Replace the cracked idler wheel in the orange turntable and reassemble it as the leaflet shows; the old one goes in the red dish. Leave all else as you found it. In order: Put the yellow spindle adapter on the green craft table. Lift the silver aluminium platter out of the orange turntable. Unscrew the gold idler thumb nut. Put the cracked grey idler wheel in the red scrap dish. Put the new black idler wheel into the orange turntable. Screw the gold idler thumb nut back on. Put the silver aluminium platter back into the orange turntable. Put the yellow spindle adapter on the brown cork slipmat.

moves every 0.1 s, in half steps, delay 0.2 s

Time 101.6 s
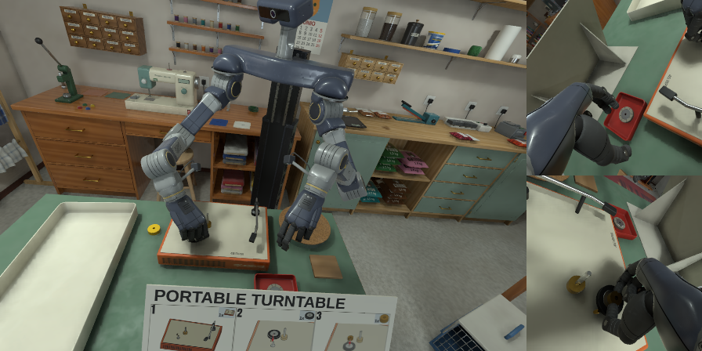C534 R468643371499600501569501427007t517531605i518562607m507544571r491540564l479539557e435613462 L536620360500600500553500585060t515491624i524416625m506415625r490460566l478461560e598616421

R498496504499608498500m500500497r500500497
R501496504498610501500i502489495m500500497r500500497l500500498
R501496504498610501500
R500498503500610500500m500500497r499501497l500500498e551484452
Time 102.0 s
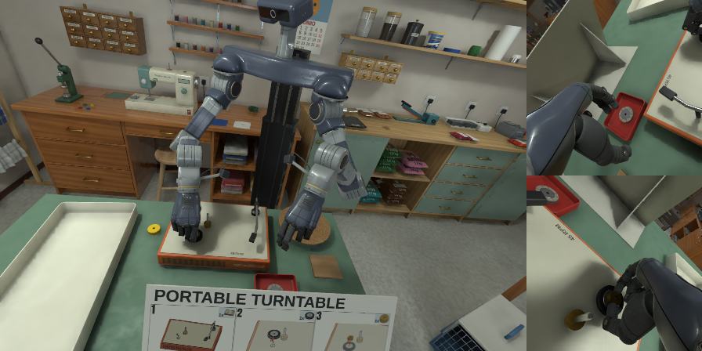C534 R468643371500600500496500400007t517531606i518562608m507544568r491540560l479540554e441620464 L536620360500600500553500585060t515491624i524416625m506415625r490460566l478461560e598616421

R500498503500608500500
R500496503498604501500
R500496503500584500500t501505498i501494497
R500496503501556502500t500500499i500499500m500500501r501499501l500500501
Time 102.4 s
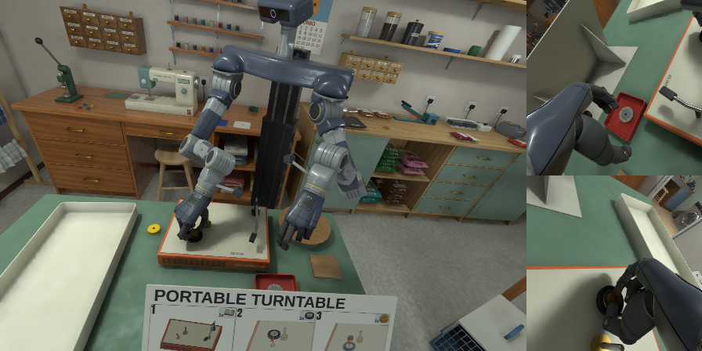C534 R468643372500600500425500434007t517531606i518562608m507544565r490541557l479540552e453616454 L536620360500600500553500585060t515491624i524416625m506415625r490460566l478461560e598615421

R500496503501522502500t500498500i500501500
R498498504500492500500t500497500i500503500
R497500503502458499500t500496500i500504499e467512520
R498500501503426500500
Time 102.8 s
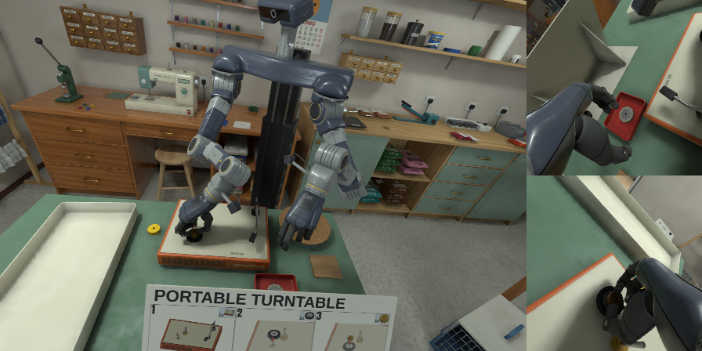C534 R468642372499600499408499461009t517530606i518564609m507544565r491540558l479540553e458613451 L536620360500600500553500585060t515491624i524416625m506415625r490460566l478461560e598615421

R498500501500406500500t500499500m500500501r499500501
R498500501500396500500m500500504r499500503l501499502e438526554
R497498500500392500500m500500506l500499504
R498498501500390500500m500500506l500499503
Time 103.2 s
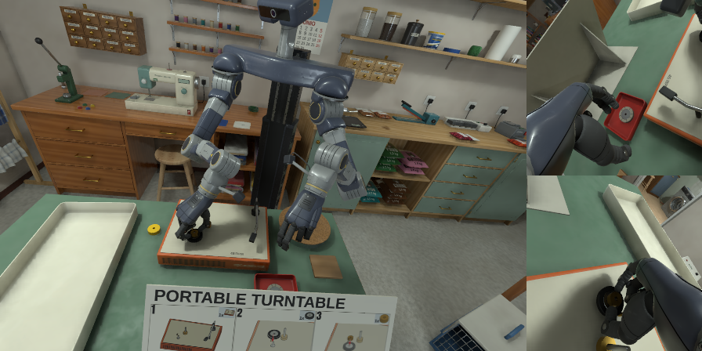C534 R468643371500600500443500418014t517527606i518567608m507544566r491540559l479540553e446618460 L536620360500600500553500585060t515491624i524416625m506415625r490460566l478461560e598615422

R500498500500390500500m499500505r500500502
R500498500500392500500r500500502l500500502
R499498498500394497500r500500502
R500498500500394497500m500500501r500500502
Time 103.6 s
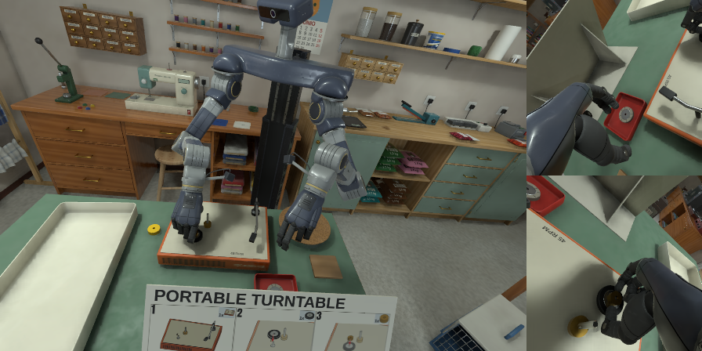C534 R468643371498600500522501402014t517527606i518567608m506544573r490540562l478539556e436617465 L536620360500600500553500585060t515491624i524416625m506415625r490460566l478461560e598615421

R502498499502396499500r500500502l501500502
R503498500502398499500r500500502
R504496502500412497500t500505500i500495500r500501502
R504496502499440498500
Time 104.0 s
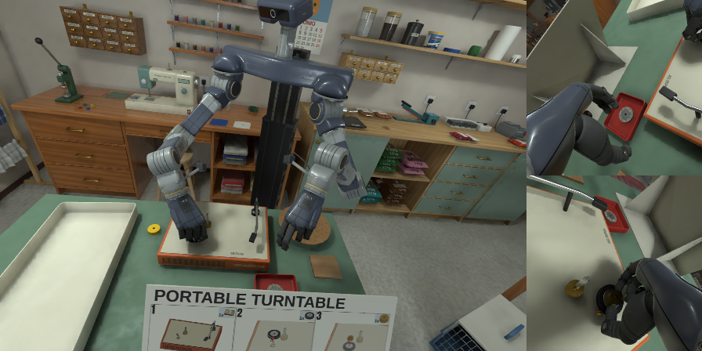C534 R468643371498600500584502446014t517527606i518567608m506544574r490539565l479539559e436605454 L536620360500600500553500585060t515491624i524416625m506415625r490460566l478461560e598615421

R503498503499466498500i500495500
Rt500498500i501495500
R500498503t500501498i500496498m500500499r500500499
Rt501506497i502493496m500500497r500500497l500500498
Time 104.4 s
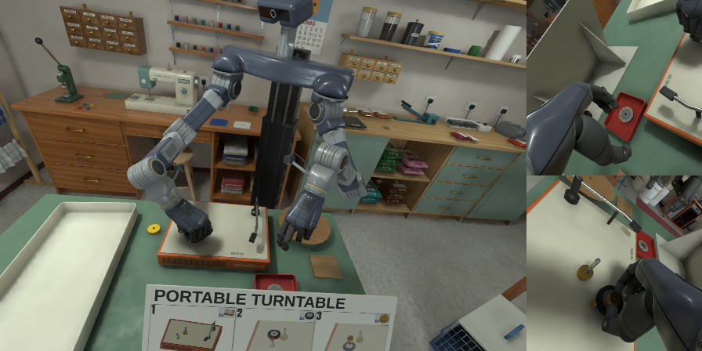C534 R469642370500600500599500483009t517530607i518563608m506544574r490540566l479539560e439598447 L536620360500600500553500585060t515491624i524416625m506415625r490460566l478461560e598615421

Rt501511495i502491494
R498498504500504500500m500500497r500500497l501500497
R498498504500518500500t501511496i502489495m500500497r500500497
R498498504500538500500m500500497r500500497l501501497e478526530
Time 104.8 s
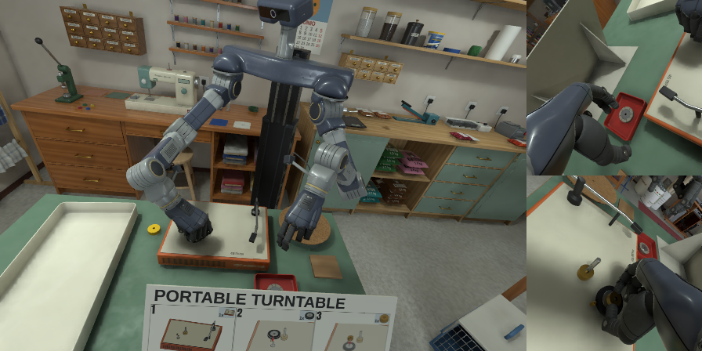C534 R469643370500600500598500482008t518530606i518562608m506544571r490540563l479539557e439599448 L536620360500600500553500585060t515491624i524416625m506415625r490460566l478461560e598615421

R497500503500566500500m500500497r500500497
R497500505500588500500m500500497r500500497l500500498
R497500505500600500500m500500497l500500498
R497500505500602500500m500500497r500501497l500500498
